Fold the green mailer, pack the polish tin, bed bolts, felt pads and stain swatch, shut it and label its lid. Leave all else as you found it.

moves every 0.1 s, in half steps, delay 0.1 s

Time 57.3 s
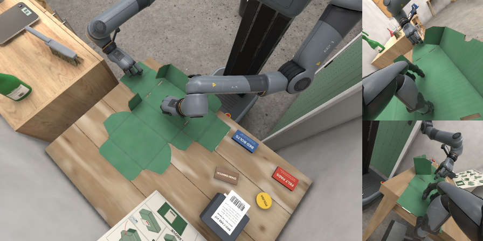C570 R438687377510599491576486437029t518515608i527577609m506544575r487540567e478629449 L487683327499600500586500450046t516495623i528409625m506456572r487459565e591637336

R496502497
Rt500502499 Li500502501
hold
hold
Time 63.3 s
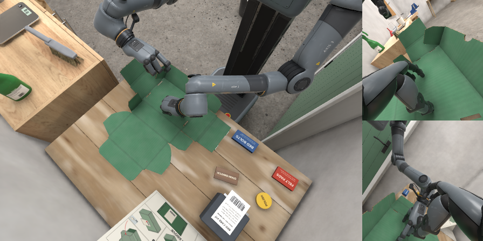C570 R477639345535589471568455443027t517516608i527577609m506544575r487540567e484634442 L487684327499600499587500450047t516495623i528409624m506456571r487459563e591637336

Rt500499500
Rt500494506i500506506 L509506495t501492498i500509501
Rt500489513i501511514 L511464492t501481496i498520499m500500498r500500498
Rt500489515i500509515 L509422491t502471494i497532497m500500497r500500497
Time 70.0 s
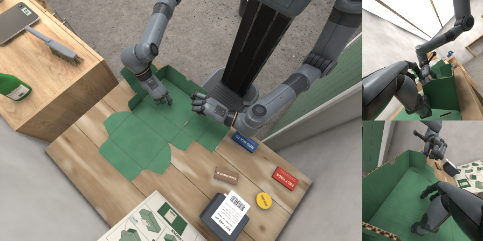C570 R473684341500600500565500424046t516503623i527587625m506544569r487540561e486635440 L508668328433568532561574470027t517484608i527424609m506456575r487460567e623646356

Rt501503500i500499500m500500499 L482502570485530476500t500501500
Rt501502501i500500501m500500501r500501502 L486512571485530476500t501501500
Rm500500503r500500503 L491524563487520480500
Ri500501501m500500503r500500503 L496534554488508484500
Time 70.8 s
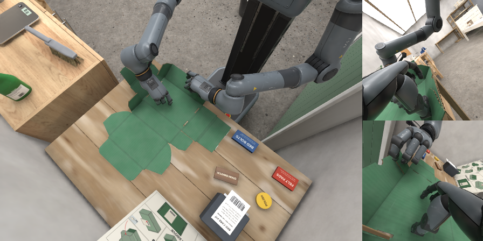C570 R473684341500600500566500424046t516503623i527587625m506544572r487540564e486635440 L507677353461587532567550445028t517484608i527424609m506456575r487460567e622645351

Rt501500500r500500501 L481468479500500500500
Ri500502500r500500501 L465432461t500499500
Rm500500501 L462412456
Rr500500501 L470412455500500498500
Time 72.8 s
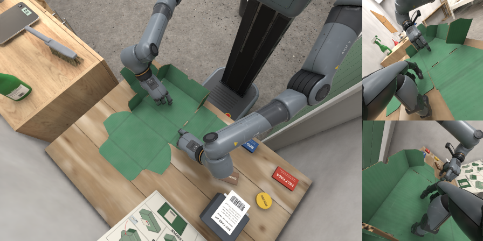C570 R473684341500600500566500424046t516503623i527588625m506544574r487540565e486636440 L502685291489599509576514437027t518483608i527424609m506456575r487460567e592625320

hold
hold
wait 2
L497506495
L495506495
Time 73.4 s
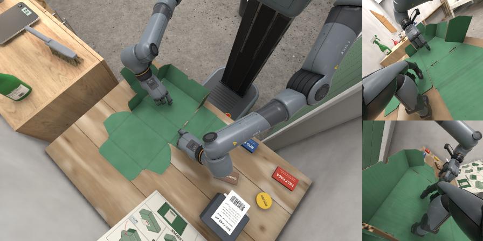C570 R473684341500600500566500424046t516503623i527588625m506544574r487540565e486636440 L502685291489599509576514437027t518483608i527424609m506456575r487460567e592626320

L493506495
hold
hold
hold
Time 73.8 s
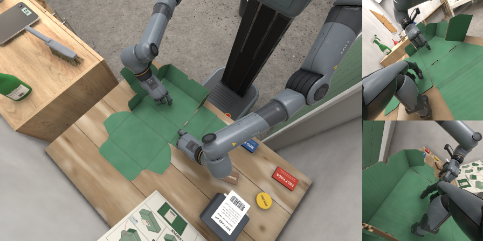C570 R473684341500600500566500424046t516503623i527588625m506544574r487540565e486636440 L501686290489599509576514437027t518483608i527424609m506456575r487460567e591625320

hold
L496506497
hold
L496506497
L496506499
L493506503
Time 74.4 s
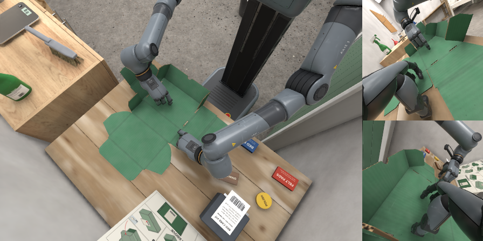C570 R473684341500600500566500424046t516503623i527588625m506544574r487540565e486636440 L501686290489599509576514437027t518483608i527424609m506456575r487460567e591625320

L491506505
L489508505
L489508505
L491506505
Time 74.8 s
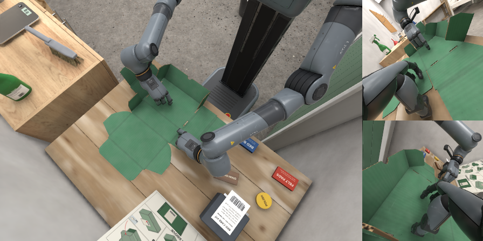C570 R473684341500600500565500424046t516503623i527588625m506544574r487540565e486636440 L500687292489599509576514437027t518483608i527424609m506456575r487460567e590626321

L491506505
L491508505
L491508505t500501500
L491508507
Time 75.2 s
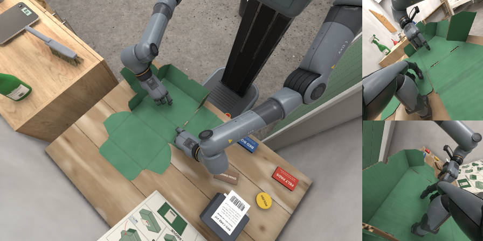C570 R473684341500600500565500424046t516503623i527588625m506544574r487540565e486636440 L499687293489599509576514437027t517483607i527424609m506456575r487460567e590626321

L489508507
L497504495
Lt500499500
hold
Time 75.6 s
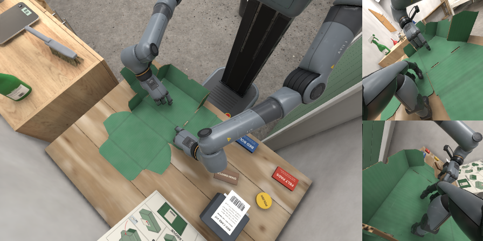C570 R473684341500600500565500424046t516503623i527587625m506544574r487540565e486636439 L498687294489599508576514437028t517485608i527424609m506456575r487460567e589626321

hold
hold
L496504501
L495504505
L495500505t500499500
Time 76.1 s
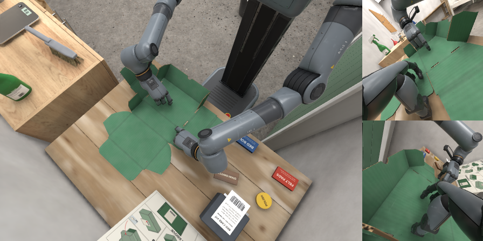C570 R473684341500600500566500424046t516503623i527587625m506544574r487540565e486636440 L498687294489599509576514437028t517485608i527424609m506456575r487460567e590626321

L495496503
L493486503
L490478503
L485470506t501498499
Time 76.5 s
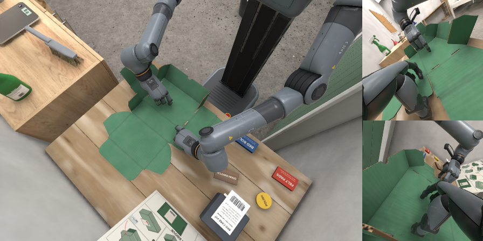C570 R473684341500600500566500424046t516503623i527587625m506544574r487540565e486636440 L499685295489599509576514437029t517485609i527424609m506456575r487460567e591627321

L480464509
L476464513t501497498
L473468516
L471474518
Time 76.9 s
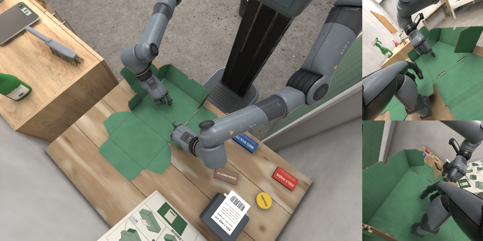C570 R473684341500600500565500424046t516502623i527587625m506544574r487540565e486636440 L496677296489599508576514437028t517484608i527424609m506456575r487460567e591626321

L478482515504500501500
L503490492510500512500
L529504468519494523500
L537542453520462531500t500501501
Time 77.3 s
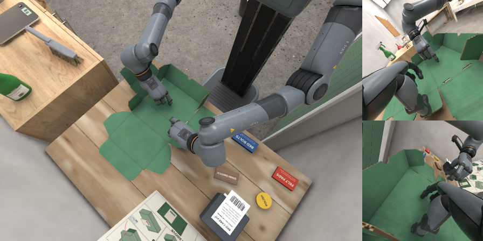C570 R473684341500600500565500424046t516503623i527588625m506544574r487540565e486636440 L495673297483598513575521438026t518482607i527424609m506456575r487460567e591626321

L527572453520434531500t499502501
L510562473515448524500
L492534497506480515500
L480516511501498506500
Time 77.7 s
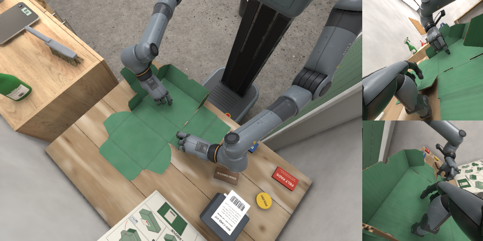C570 R473684341500600500565500424046t516503623i527588625m506544574r487540565e486636440 L499683291459590515585544469027t517484608i527424609m506456575r487460567e603635329

L475502517502506502500
L471478522500514500500
L462456529500522498500t501500500
L454452538499530496500
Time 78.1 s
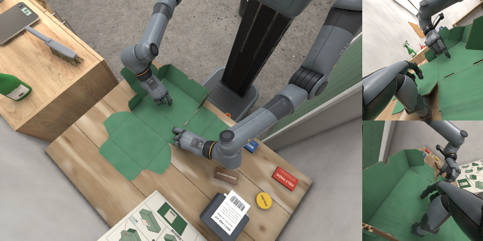C570 R473684341500600500565500424046t516503623i527588625m506544574r487540565e486636440 L494680295459589518581545463028t517484608i527424609m506456575r487460567e600635330

L447458545499534496500
L442480550499530496500
L440502552500524498500
L445530545500516498500
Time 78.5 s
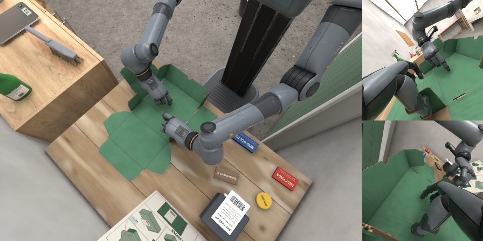C570 R473684341500600500565500424046t516503623i527588625m506544574r487540565e486636440 L484673306466591525572542445028t517484608i527424609m506456575r487460567e589630326

L450548537
L466552523
L482544510
L492526501
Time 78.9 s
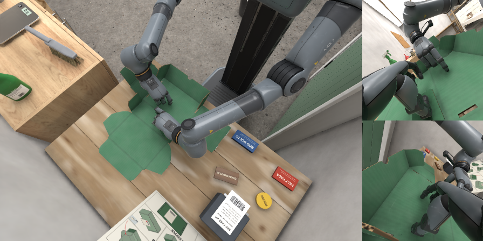C570 R473684341500600500565500424046t516503623i527588625m506544574r487540565e486636440 L476681314468591527570542442028t518484608i527424609m506456575r487460567e578626328

L494506497
L494470497t499500500e520504489
L495430495e535504483
L499408496e533502480
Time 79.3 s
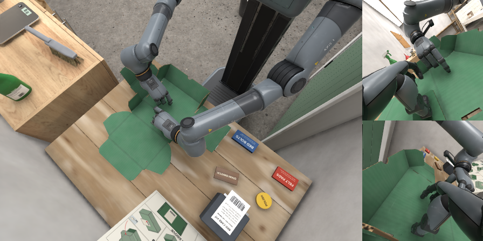C570 R473684341500600500566500424046t516503623i527588625m506544574r487540565e486636440 L475678314468591526570541442028t517484608i527424609m506456575r487460567e578626328

L505410495
L531440478498500498500
L564470463495500493500
L579486455495500491500
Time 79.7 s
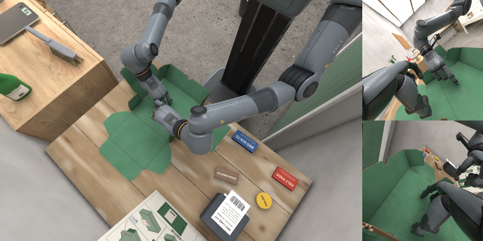C570 R473684341500600500565500424046t516503623i527588625m506544574r487540565e486636440 L480661311469592525570540441027t517484607i527424609m506456575r487460567e586627324

L581490453495500489500
L583494455493500489500
L586500462492500489500
L587512470493502489500
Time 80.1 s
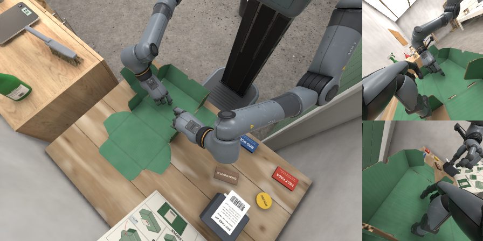C570 R473684341500600500565500424046t516503623i527588625m506544574r487540565e486636440 L499658302475595519573531440027t517484607i527424609m506456575r487460567e600628320

L589522474493502489500
L588526478493500489500
L585530482492500487500
L576546489493500489500
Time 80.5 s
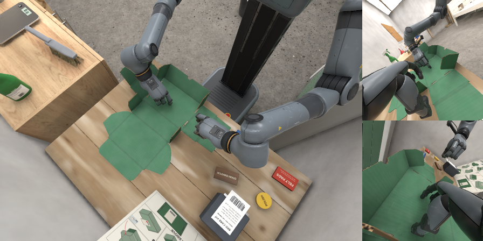C570 R473684341500600500565500424046t516503623i527588625m506544574r487540565e486636440 L520662297483598514575522438027t517484607i527424609m506456575r487460567e615629320

L566562493493500491500
L547580499495500491500
L525588506
L509578505501502496500
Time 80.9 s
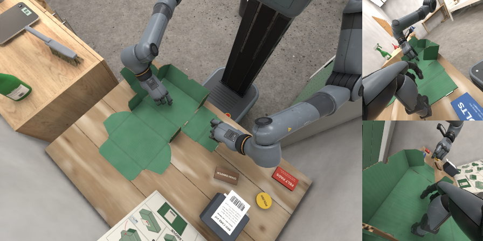C570 R473684341500600500565500424046t516503623i527588625m506544574r487540565e486636440 L533676297488599509576515437027t517484607i527424609m506456575r487460567e626630324

L498556502
L496532497
L496512497
hold
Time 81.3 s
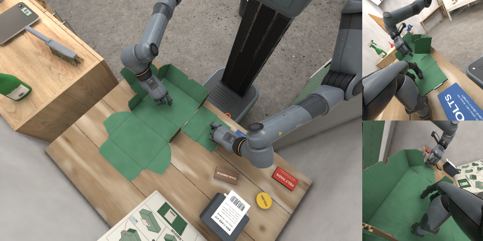C570 R473684341500600500565500424046t516503623i527588625m506544574r487540565e486636440 L534686298489599509576514436027t517484607i527424609m506456575r487460567e625632327

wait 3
L496504497
hold
L496506497
L496506497
L492506499
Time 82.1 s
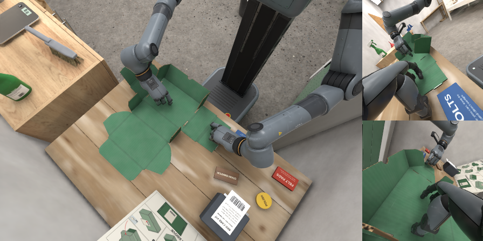C570 R473684341500600500565500424046t516503623i527588625m506544574r487540565e486636440 L534687298489599509576514436027t517484607i527424609m506456575r487460567e625632327

L490506503
L489506505
L489506505
L490506503
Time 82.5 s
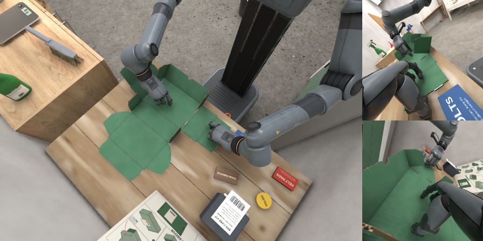C570 R473684341500600500565500424046t516503623i527588625m506544574r487540565e486636440 L532687299489599509576514437027t517484607i527424609m506456575r487460567e624633327

L489506505500500500500
L487506504
L496504497
L499504496t500499500
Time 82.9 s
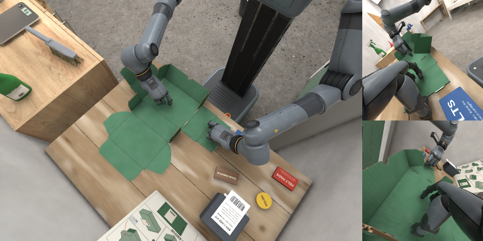C570 R473684341500600500565500424046t516502623i527587625m506544574r487540565e486636439 L532687299490599509576514437029t517485608i527424609m506456575r487460567e624633327

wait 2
Lt500499500
hold
L492504499
L490504503500500498500
